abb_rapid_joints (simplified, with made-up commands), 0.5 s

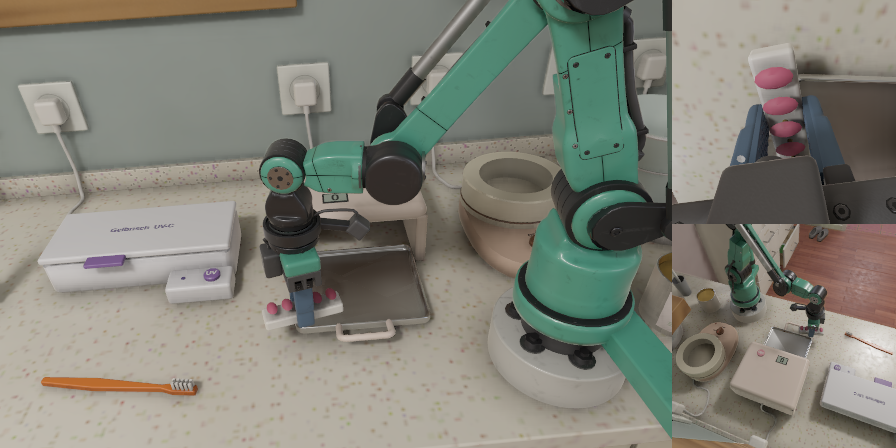R joints 15 18 142 0 90 -23, 275 -71 57, 0 0 -100, 15 -99 0, 24. Camera 273 343 461, -9 -81 -58, -99 14 -5
MoveAbsJ [14.7,17.8,142.5,0.2,89.8,-23.4], v10, fine, tool0;
g_MoveTo 24.0;

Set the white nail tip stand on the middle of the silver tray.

MoveAbsJ [34.5,13.4,150.2,-0.1,89.9,-30.8], v300, fine, tool0;
g_MoveTo 18.2;
